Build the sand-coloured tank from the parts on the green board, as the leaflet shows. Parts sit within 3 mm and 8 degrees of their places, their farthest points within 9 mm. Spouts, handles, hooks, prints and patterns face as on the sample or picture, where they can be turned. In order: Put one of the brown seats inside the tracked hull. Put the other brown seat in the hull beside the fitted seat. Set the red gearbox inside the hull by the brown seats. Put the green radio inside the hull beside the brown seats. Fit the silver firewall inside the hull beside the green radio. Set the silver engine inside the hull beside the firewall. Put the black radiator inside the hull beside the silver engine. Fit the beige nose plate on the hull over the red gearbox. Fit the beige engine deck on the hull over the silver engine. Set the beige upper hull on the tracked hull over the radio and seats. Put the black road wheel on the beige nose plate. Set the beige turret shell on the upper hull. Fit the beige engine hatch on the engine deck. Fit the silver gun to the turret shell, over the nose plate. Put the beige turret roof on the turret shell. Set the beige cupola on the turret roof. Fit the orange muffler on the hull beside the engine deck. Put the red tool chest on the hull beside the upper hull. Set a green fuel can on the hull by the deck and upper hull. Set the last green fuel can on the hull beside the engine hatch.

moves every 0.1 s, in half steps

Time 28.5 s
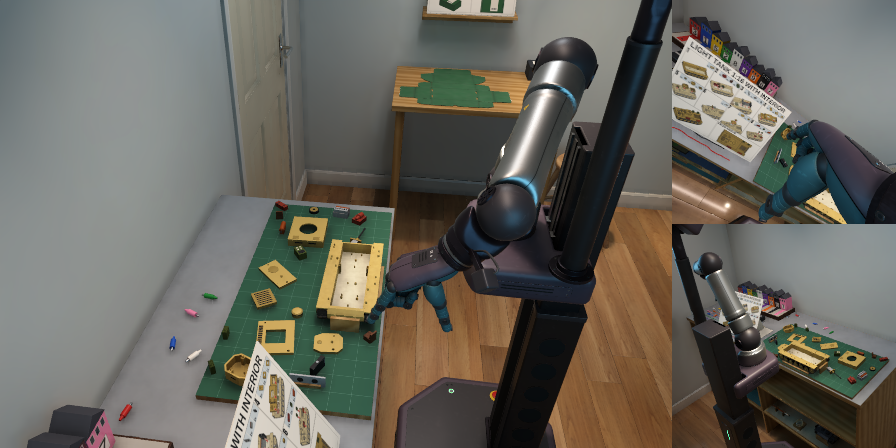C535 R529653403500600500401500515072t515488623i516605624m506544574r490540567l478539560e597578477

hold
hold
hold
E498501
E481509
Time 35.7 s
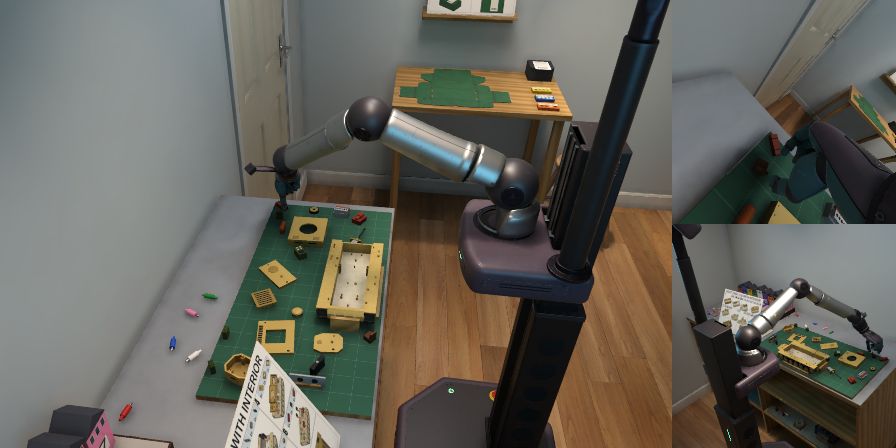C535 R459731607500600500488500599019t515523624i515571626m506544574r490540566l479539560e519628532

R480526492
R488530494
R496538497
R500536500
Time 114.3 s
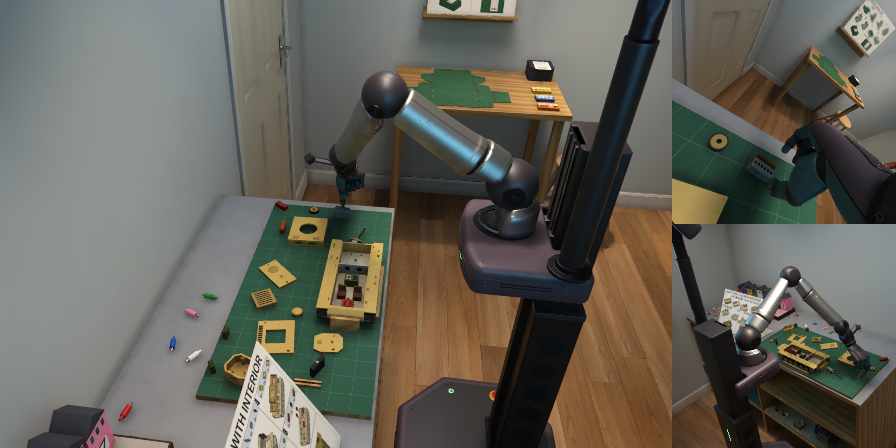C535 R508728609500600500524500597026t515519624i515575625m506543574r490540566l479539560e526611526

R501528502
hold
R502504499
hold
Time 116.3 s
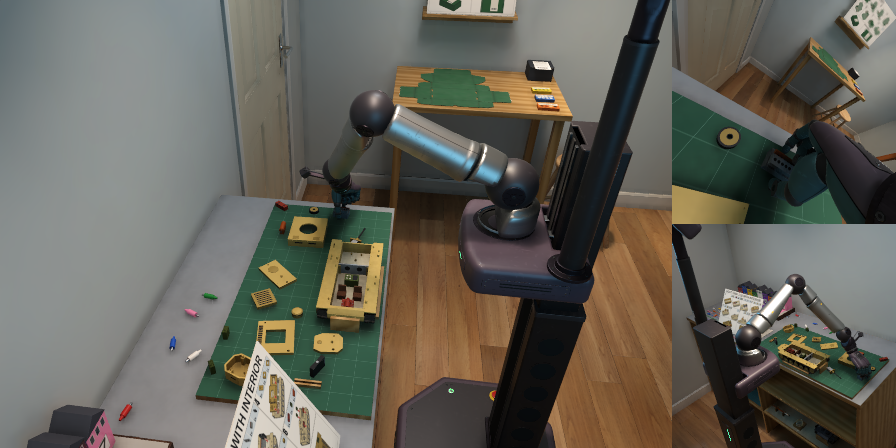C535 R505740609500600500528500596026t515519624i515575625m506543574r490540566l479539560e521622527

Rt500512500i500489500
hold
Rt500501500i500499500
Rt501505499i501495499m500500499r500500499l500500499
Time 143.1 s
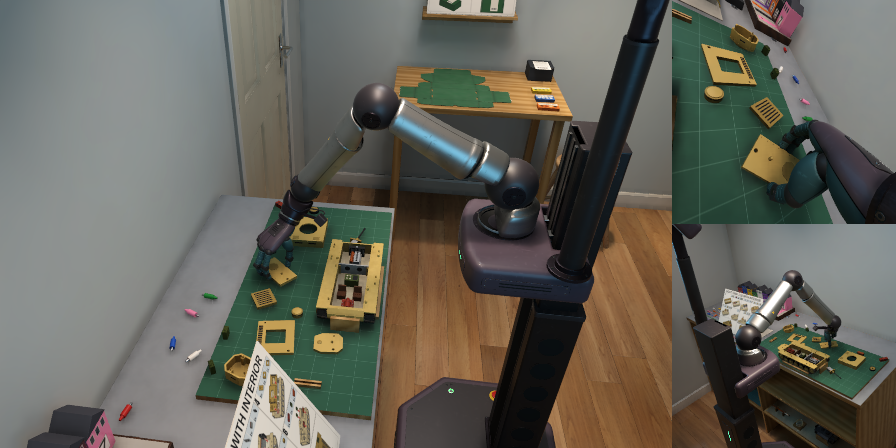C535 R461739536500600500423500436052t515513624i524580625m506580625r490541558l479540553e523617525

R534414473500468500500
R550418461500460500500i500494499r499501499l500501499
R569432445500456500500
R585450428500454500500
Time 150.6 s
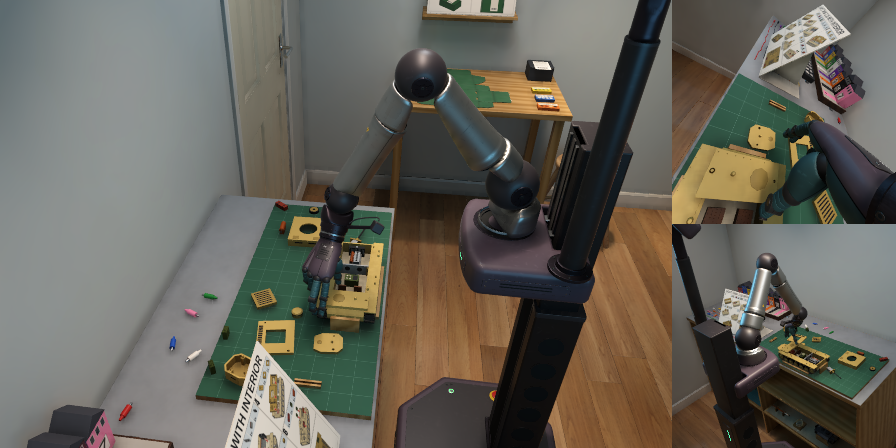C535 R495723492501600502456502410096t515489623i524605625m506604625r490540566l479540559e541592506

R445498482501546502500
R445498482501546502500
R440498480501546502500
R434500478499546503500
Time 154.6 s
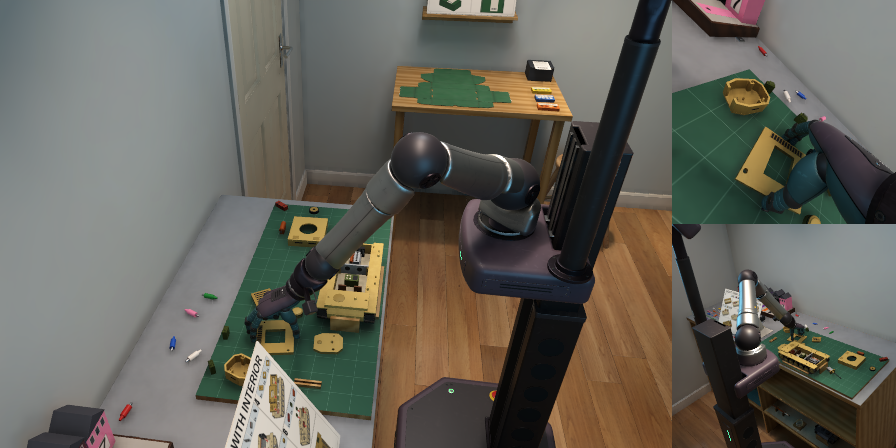C535 R464742479499600500400499496085t515497625i523596625m506597625r490540563l479539556e538617466

Rr500500497
Rr500500497l500500498
Rr500500497l500500498
hold
Rt501513502r500501497l500501498
R505492502499502498500
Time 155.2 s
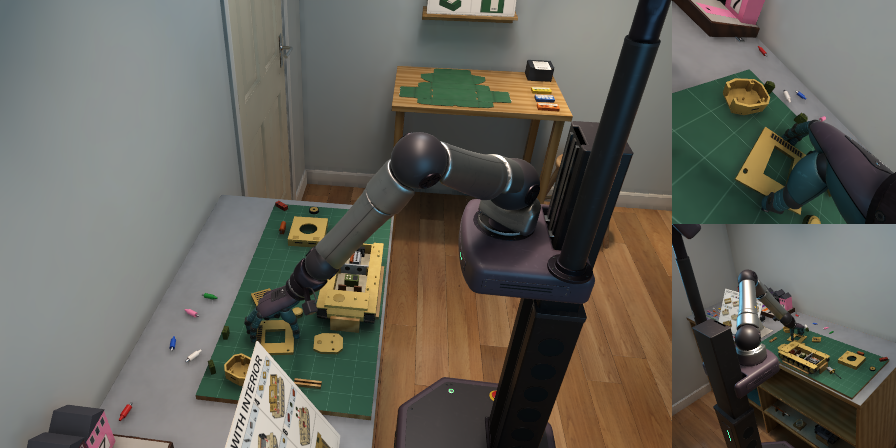C535 R464742479499600500400499496085t515497625i523596626m506597625r490540559l479540553e538617466

R505476502
R508454507499510498500
R510432513500522500500m500494500r499501499l500501499
R517428521500534500500
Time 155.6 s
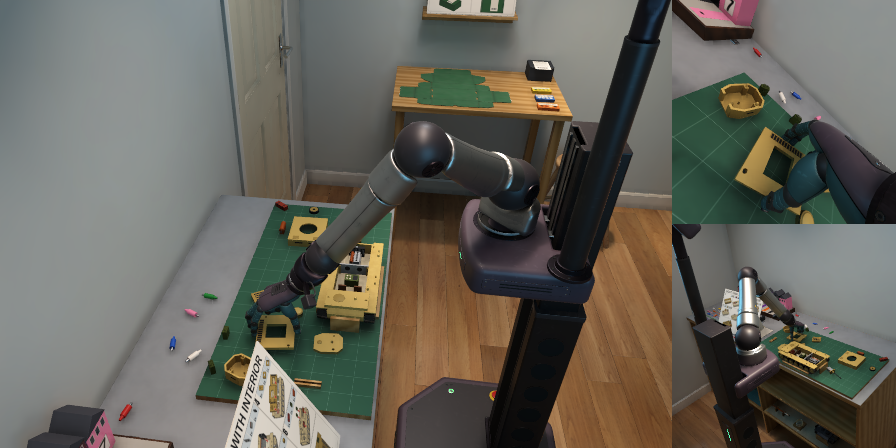C535 R465737480500600500400500499084t515497625i523596626m506596625r490541557l479541552e540611469

R521436525500542500500
R525448530500546500500r500502499
R529458537500548500500
R533464542500548500500
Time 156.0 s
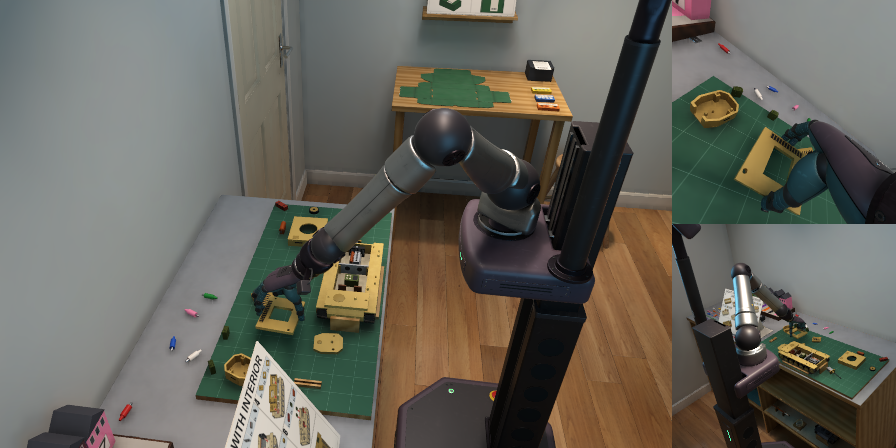C535 R468727484500600500403500523084t515497625i523596626m506596625r490543556l478542551e548605466

R537470549500548500500
R542476555500548500500
R544482561500548500500
R549488565500548500500e520496486
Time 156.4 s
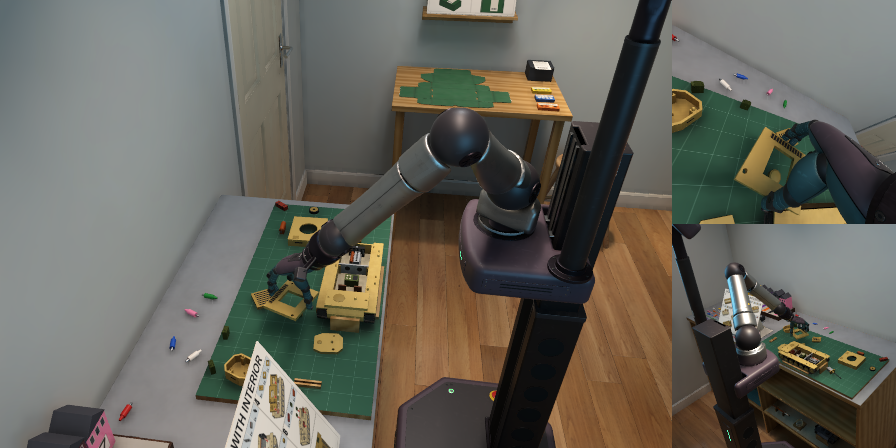C535 R474723491500600500413500549084t515497625i523596626m506596625r490543556l478542551e554603462

R552492568500548500500
R553496570500548500500
R554498572500548500500
R553498570500548500500
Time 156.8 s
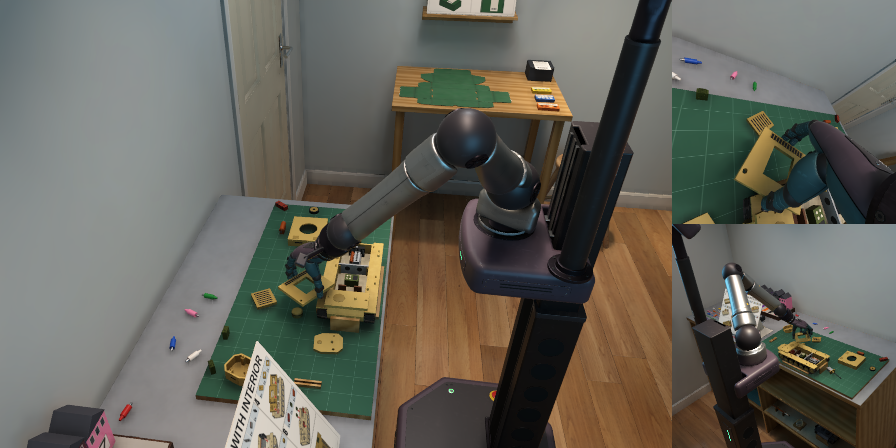C535 R482722502499600500429500571084t515497625i523596626m506596625r490543556l478542551e556603461

R553498570502548499500
R552498568500548500500
R553500570500548500500
R553498570500548500500
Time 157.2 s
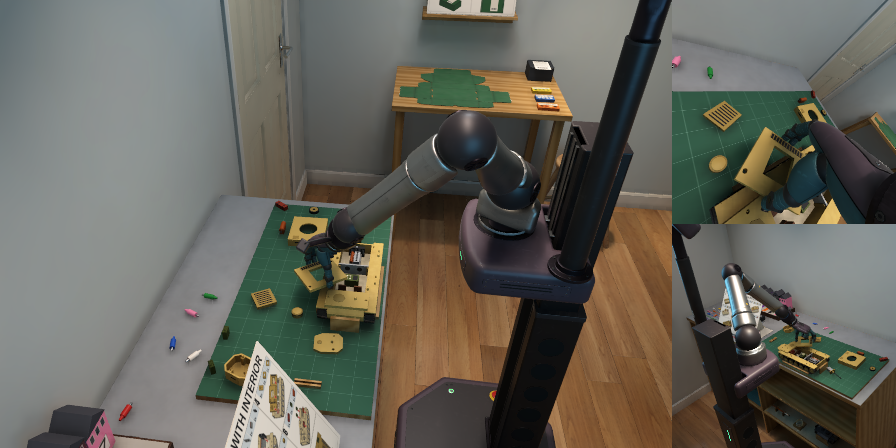C535 R492722515499600500455500589084t515497625i523596626m506596625r490543556l478542551e556604460

R554498572500548500500
R559498578499546498500
R566500588500546500500
R572500594500546500500
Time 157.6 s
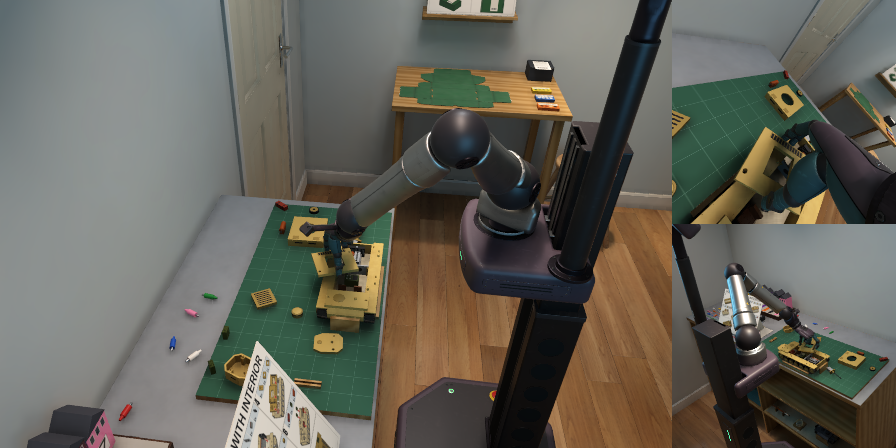C535 R501722528499600500480500598084t515497625i523596626m506596625r490543556l478542551e553604462

R570500591500546500500
R562500579500544500500e470498534
R551502564500540500500
R538506546500530500500
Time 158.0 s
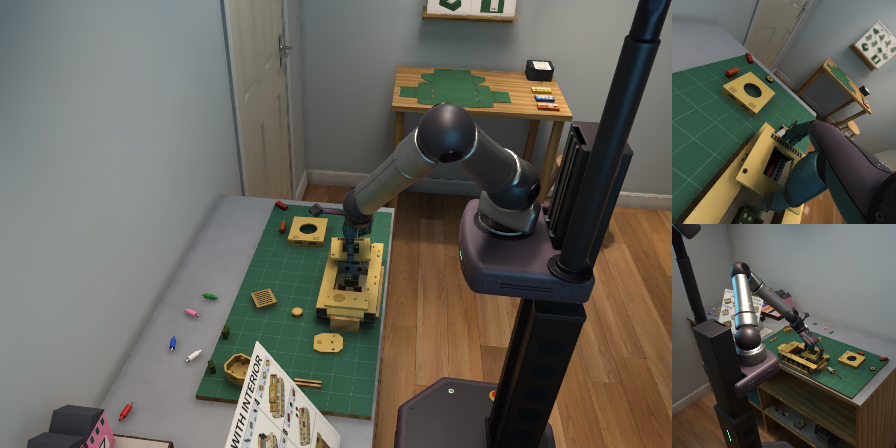C535 R511722541499600500505500600084t515497625i523596626m506596625r490543556l478542551e548603468

R522514527500518500500
R511518515
hold
R504506503
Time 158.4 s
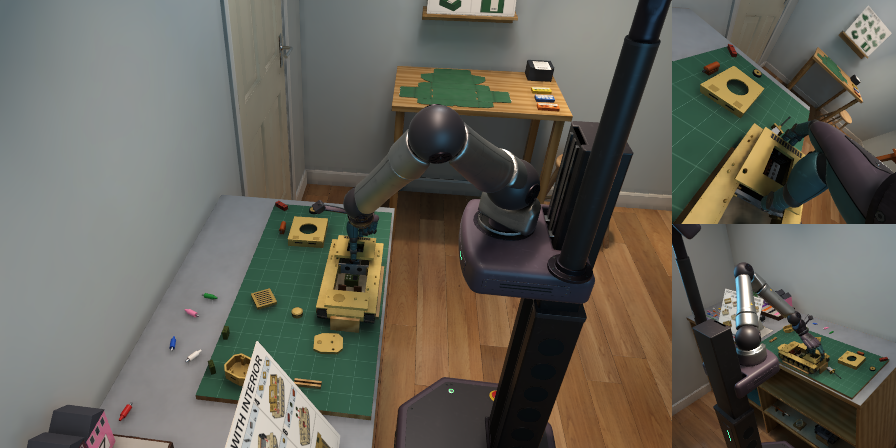C535 R514725545499600500513500599084t515497625i523596626m506596625r490543556l478542551e545605469

hold
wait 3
R502500499
R501504497500502500500
R501506497
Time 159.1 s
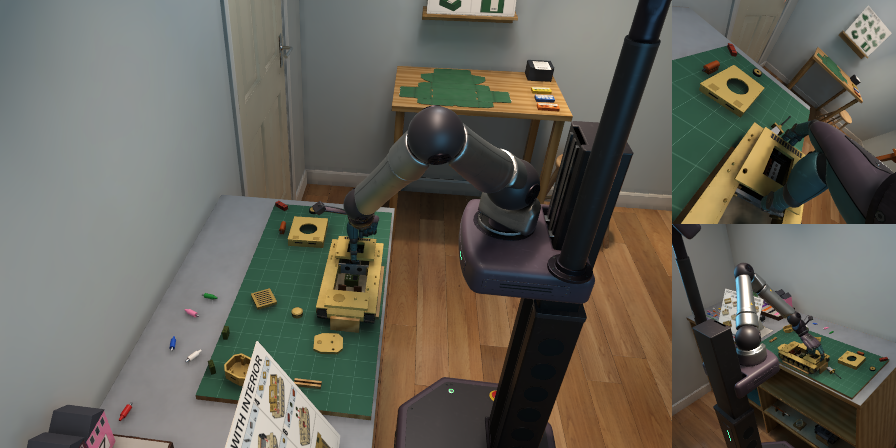C535 R514725544499600500513500599084t515497625i523596626m506596625r490543556l478542551e545606469

R500508500
R503508501
R504510503
R504510503
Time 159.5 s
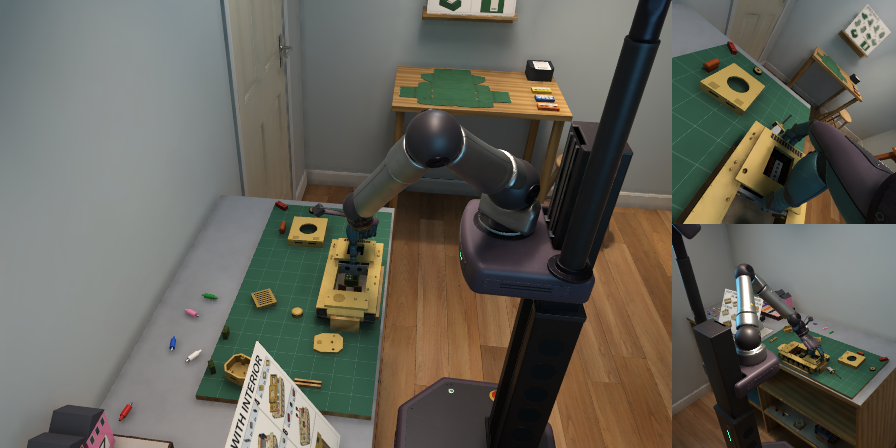C535 R514727544499600500514500599084t515497625i523596626m506596625r490543556l478542551e544607469

R503510501
hold
hold
Rt500512501i500492501
hold
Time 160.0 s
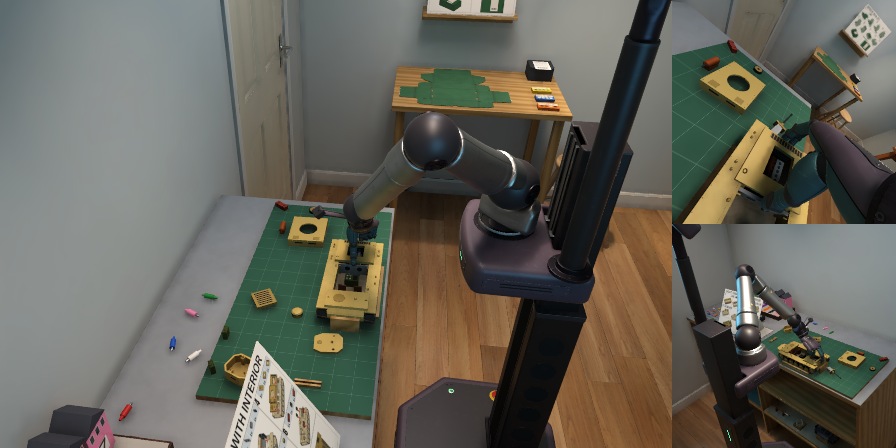C535 R514728544499600500514500599084t515497625i524596626m506596625r490543556l478542551e543608468

hold
Rt500506501i500496501m500497500
Rt500500501i499500500m500500501
Rt500498500i500502500m500502500
Rt500497500i500503500m500503500
hold
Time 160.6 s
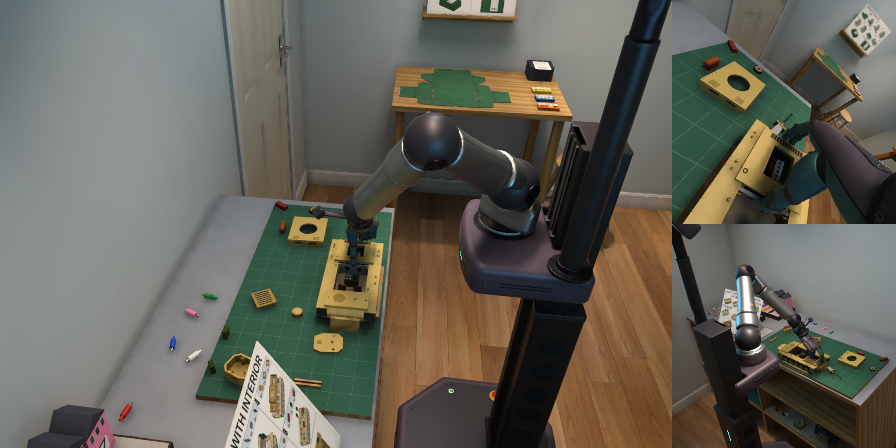C535 R514728544499600500514500599090t515494625i524599626m506599625r490543556l478542551e543608468

hold
R502492504t500501500i500501500m500502500r500499502l500499501
R502480504t500501500r500498503l500498504
R499472507t500499500i500501500r500498507l500499503
R493472517r500500505l501499505
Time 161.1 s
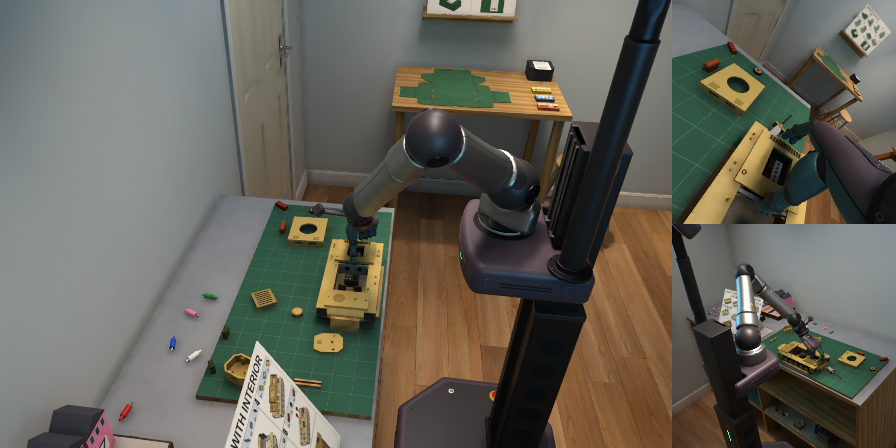C535 R514726544499600500514500599092t515494625i524601626m506601625r490541559l478540554e544606469

R480478538t500511500i500488500m500488500r500499507l501499506
R464484564500498500500t500511500i500488500
R449490588t500510499m500488500
R441496604t500508499i500491499m500488500
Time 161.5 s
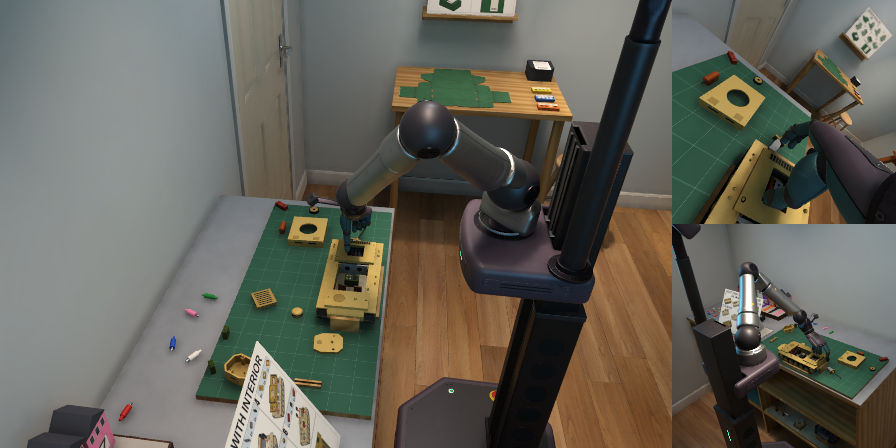C535 R508723553499600500513500599071t515504625i524589626m506590625r490540566l479539560e540605476

R436498612501498502500t500511500i500489500m500488500
R435498615t500512500i500489500m500489500
R433498616503496501500t500505500i500499500m500499500r500500499
R433502616t500502500i500497500m500498500r500499500
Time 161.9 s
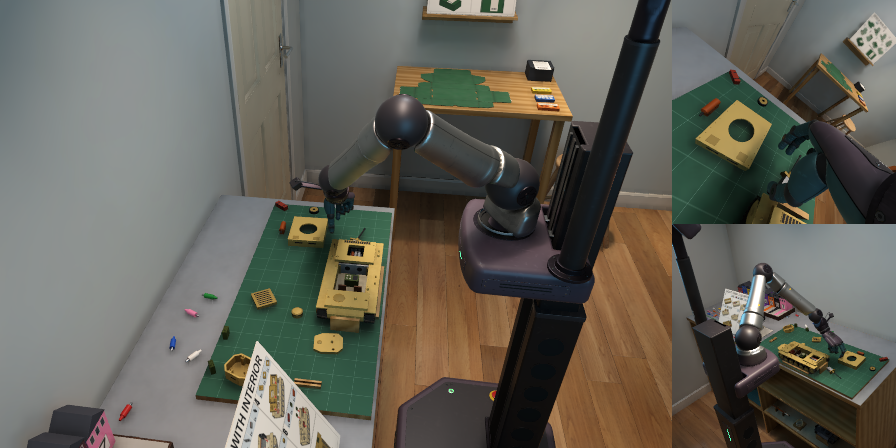C535 R497723571499600500512500599048t515515624i524579626m506578625r490540566l479539560e531609490

R436504612t500499500i500499500r500499500
R441508608500498500500t500505500i500495500m500496500r500500499l500500499
R452514589t500503500i500498500m500499500r500501500l501500500
R465520566t500505500i500497500m500498500l500500499
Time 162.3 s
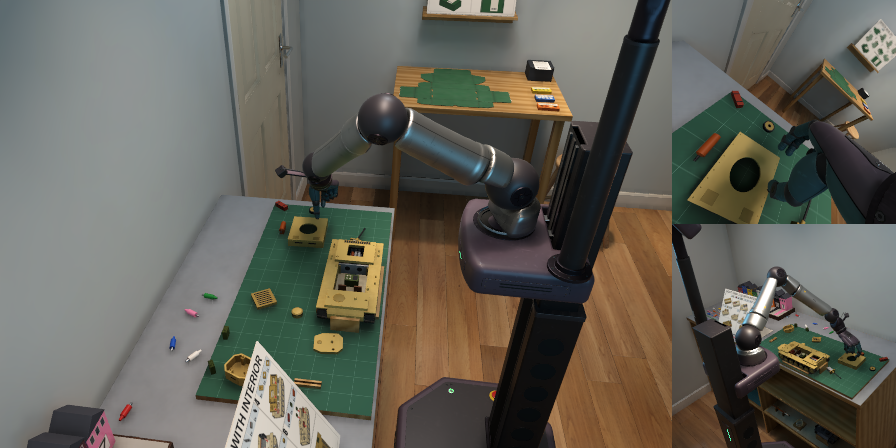C535 R487724589500600501511499599044t515517624i524576626m506576625r490540565l479539559e524615505

R480528536t499500500i500501500m500501500r500500501l500500501
R491534518501498502500t500499500i500501500
R498532505t500499500i500501500m500501500
R501522502
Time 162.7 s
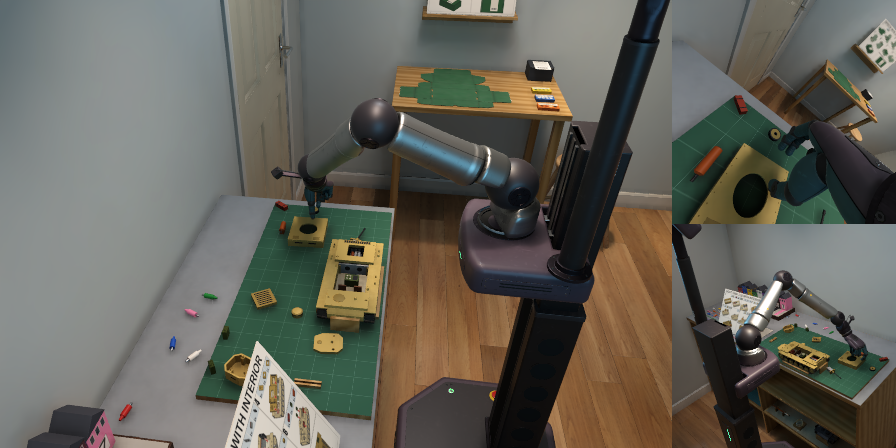C535 R484729594500600501510499599044t515517624i524577626m506577625r490540566l479539560e520620509

hold
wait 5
R502498499
hold
hold
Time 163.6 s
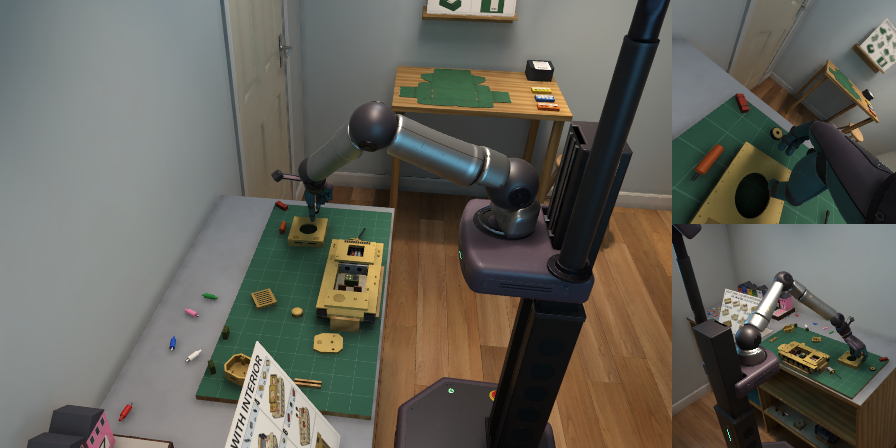C535 R484730594499600501510499599044t515517624i524576626m506577625r490540566l479539560e520621509

R496510500
R487520502497500499500
R485530501
R487532502
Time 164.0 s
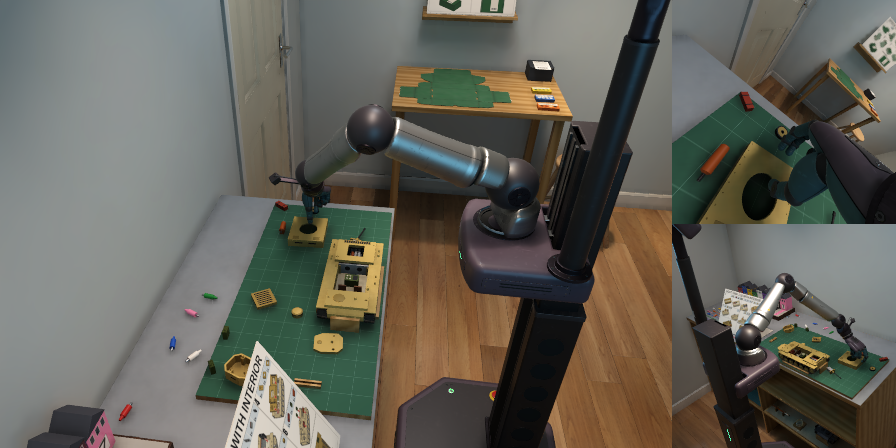C535 R482734593500600500510500599044t515517624i524576626m506577625r490540566l479539560e519623510

R494530501
R498526501
hold
hold
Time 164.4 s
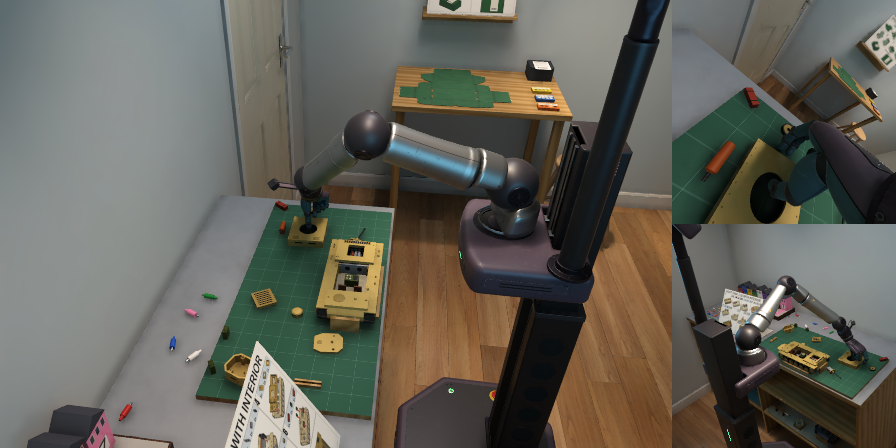C535 R481738594500600500510500599044t515517624i524576626m506577625r490540566l479539560e517627511

hold
R503500501t500506500i500494500m500494500
Rt500512500i500488500m500488500
Ri500488500m500488500
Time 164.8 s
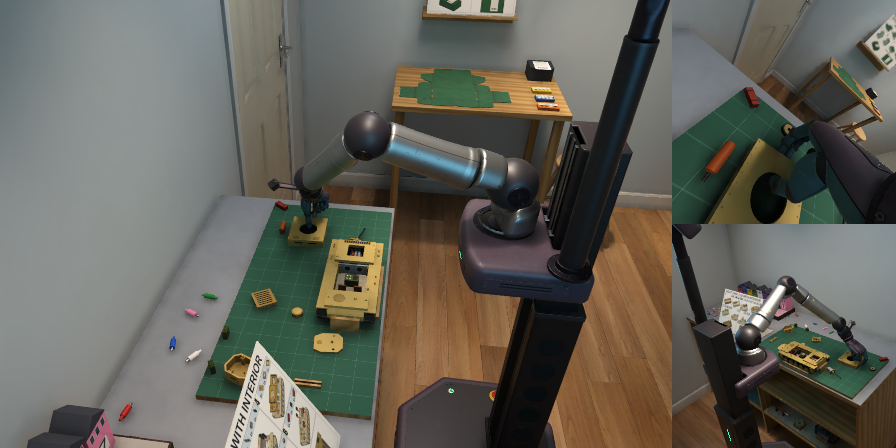C535 R481738594500600500510500599029t515525625i524569626m506569625r490540566l479539560e517627511

Rt500505499i500497499m500498499r500500499l500500499
Rt501510497i499497498m500498498r500500497l500500497
Rt502518494i499494497m500495497l501500497
Rt502518495i499492498m500493498r500500497
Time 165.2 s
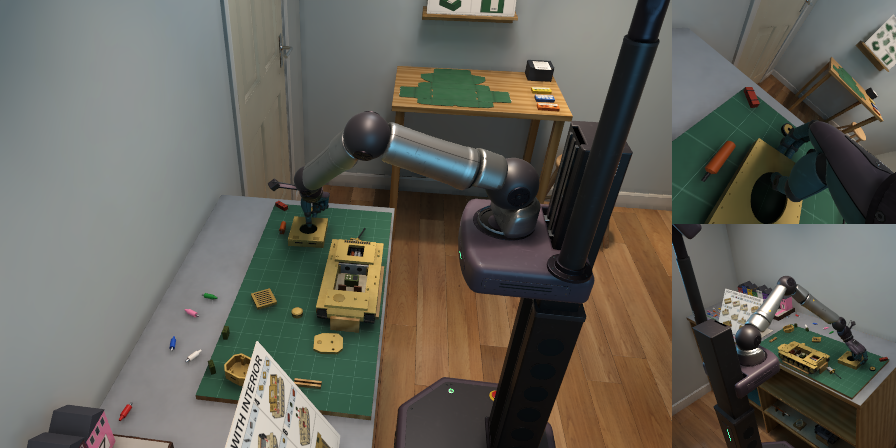C535 R481738594500600500510500599026t515528624i524569625m506569625r490540564l479539557e517627511

Rt501517495i499490498m500491497r500500497l501501497
Rr500500497
Rr500500497
Rr500500497l500500498
hold
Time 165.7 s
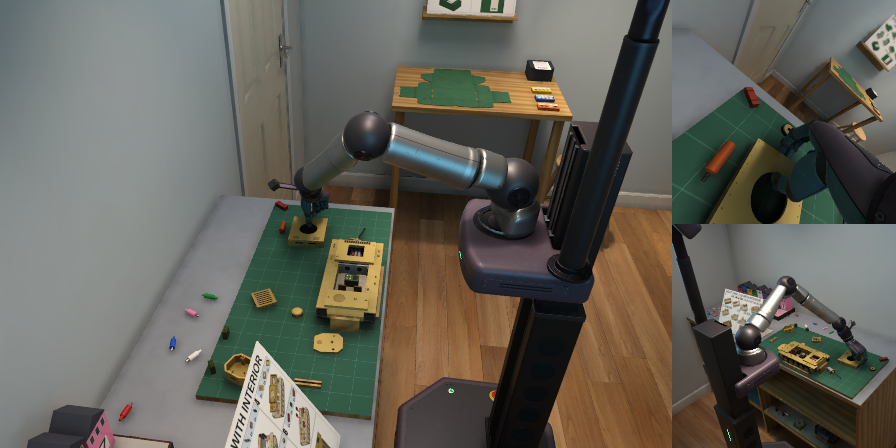C535 R481738594500600500510500599026t515527624i524568625m507568625r490540560l479540554e517627511

Rr500501497l500500498
R502490499
R502474499
R506448493r499501499l500501499
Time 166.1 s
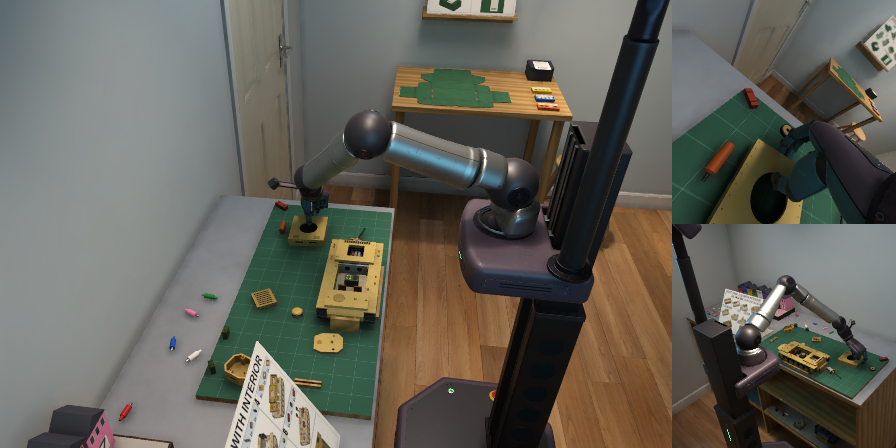C535 R481736593500600500510500599026t515527624i524568625m507568625r490541557l479540552e518626511

R511420481500502500500e529436482
R520406459e540422463
R534410433t502517495r500501499l500501499e548420444
R546430410500502500500e552430424
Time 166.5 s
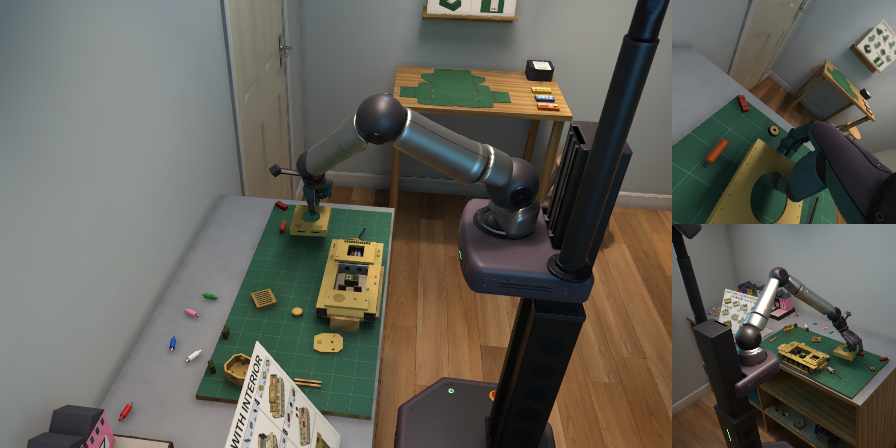C535 R484724588500600500511500599026t515527624i524568625m507568625r490542557l478541552e523615505

R553452393
R557472387
R557486382499502498500
R559494381
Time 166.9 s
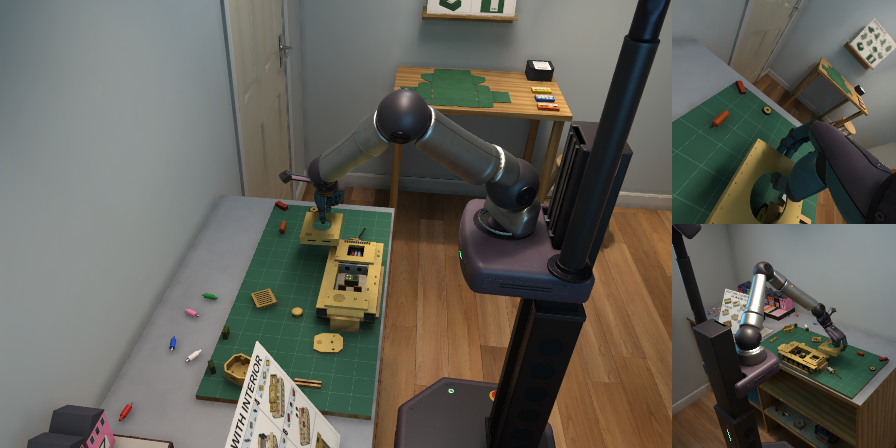C535 R493717567500600500512500599026t515527624i524568625m507568625r490542556l478542551e532606490

R560496380
R560498380
R560498380
R558500384498502501500
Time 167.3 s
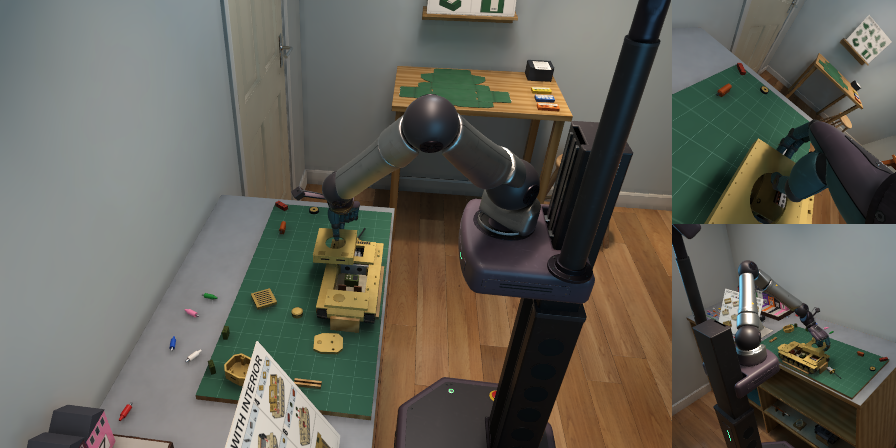C535 R503717547500600500512500599026t515527624i524568625m507568625r490542556l478542551e543603475

R558500388
R551502403
R542502420
R530508446
